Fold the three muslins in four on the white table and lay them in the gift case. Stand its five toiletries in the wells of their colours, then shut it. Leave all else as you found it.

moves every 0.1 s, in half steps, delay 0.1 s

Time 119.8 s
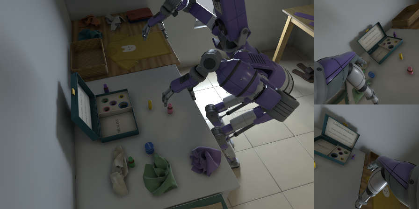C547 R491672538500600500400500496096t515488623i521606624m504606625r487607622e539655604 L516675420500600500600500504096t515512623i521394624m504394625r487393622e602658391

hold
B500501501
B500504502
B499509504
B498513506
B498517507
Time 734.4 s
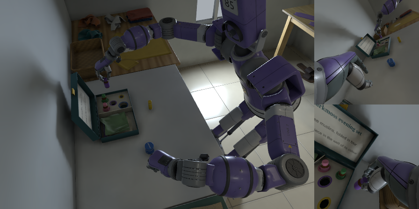C547 R418714504499600500401499486010t515531624i524559626m507553625r490542556e509662543 L493697354480597517575526439013t515473624i515433626m506456574r490460566e591671334

R529498447498482499500
R524500444501482498500
R520502439501484498500
R516504439498484499500
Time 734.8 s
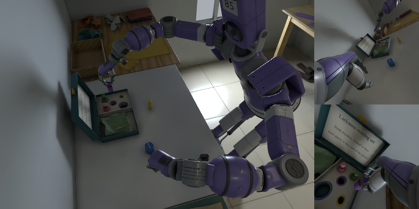C547 R425713493500600500404500472010t515531624i524559626m507553625r490543556e509661543 L493697354480597517575526439013t515473624i515433626m506456574r490460566e591672334

R513506444498484499500
R507518459500488500500m499498500
R501534477500492500500
R497536491
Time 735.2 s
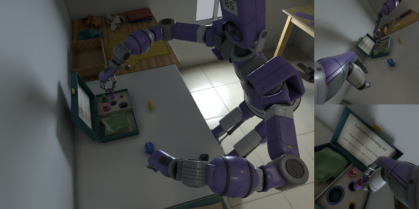C547 R427715481500600500408500462010t515531624i524559626m506553625r490543556e507663539 L493697354480597517575526439013t515473624i515433626m506456574r490460566e591672334

hold
hold
hold
R500500500
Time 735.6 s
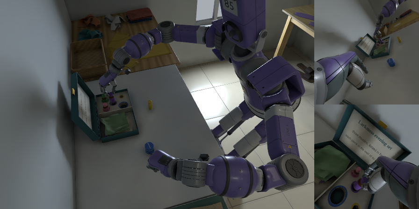C547 R427720480500600500408500460010t515532624i524560626m506553625r490543556e506665538 L493697354480597517575526439013t515473624i515433626m506456574r490460566e591672334

hold
hold
R500502500e500494500
R498506499
R498506499
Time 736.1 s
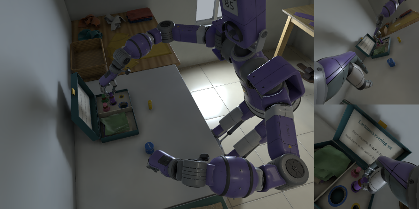C547 R427720480500600500408500461010t515532624i524560626m506553625r490543556e506664538 L493697354480597517575526439013t515473624i515433626m506456574r490460566e591672334

R500508500
R499508502
R499508502
R500506500
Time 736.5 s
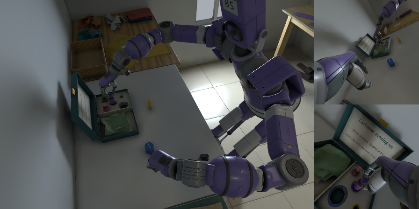C547 R427722480500600500408500461010t515532624i524560626m506553625r490543556e506665537 L493697354480597517575526439013t515473624i515433626m506456574r490460566e591672334

R501506498
R501508498
R500508500
R500508500t503510498i498491497m501500500
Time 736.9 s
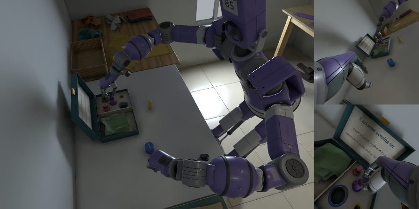C547 R427724480500600500408500461010t515532624i524560626m506553625r490543556e506665537 L493697354480597517575526439013t515473624i515433626m506456574r490460566e591672334

R500508500
hold
hold
hold
R500502500
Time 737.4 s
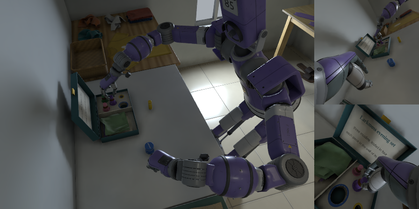C547 R427725480500600500408500461010t516532624i524560626m507553625r490543556e506666537 L493697354480597517575526439013t515473624i515433626m506456574r490460566e591672334

R500506500
R500508500
R500506500
R500506500
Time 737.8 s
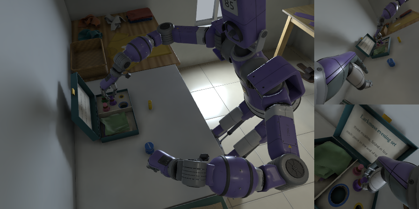C547 R427726480500600500408500460010t516532625i524560626m507553625r490543556e506667537 L493697354480597517575526439013t515473624i515433626m506456574r490460566e591672334

R500508500
R500508500
R500506500
R500504500
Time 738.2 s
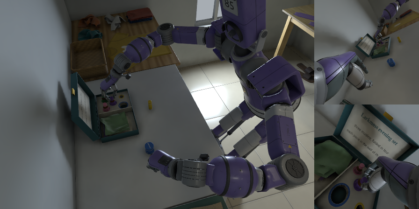C547 R427728480500600500408500460010t516532625i524560626m507553625r490543556e506667537 L493697354480597517575526439013t515473624i515433626m506456574r490460566e591672334

Rt501510497
hold
hold
Rt501505499i499495499
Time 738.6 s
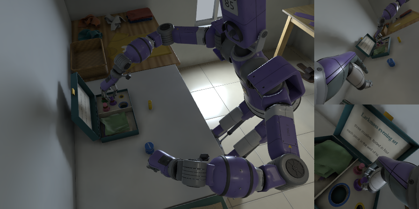C547 R427728480500600500408500461010t516532624i524560626m507553625r490543556e506668537 L493697354480597517575526439013t515473624i515433626m506456574r490460566e591672334

R500502500t501500500i500500501
Rt500499500i500501500m500501500
Rt500499500i500501499m500502500
Rt500498500i500502499m500503500
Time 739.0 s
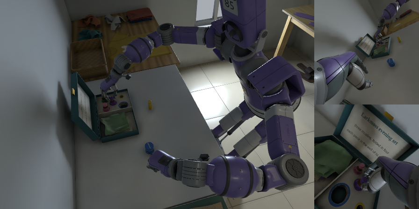C547 R427728480500600500408500461013t516530625i524561626m507554625r490543556e506668537 L493697354480597517575526439013t515473624i515433626m506456574r490460566e591672334

Rt500497500i500503500m500504500
Rt500492500i500508500m500513500r500499504
Ri499508500m500514500r500498506
Rt499497500i499505500r500497507
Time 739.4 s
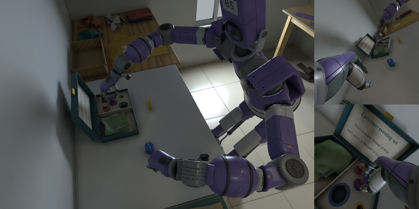C547 R427728480500600500408500461026t516524625i524567626m507563625r490542558e506668537 L493697354480597517575526439013t515473624i515433626m506456574r490460566e591672334

Rt499501500r500499505
Rr500500504
hold
hold
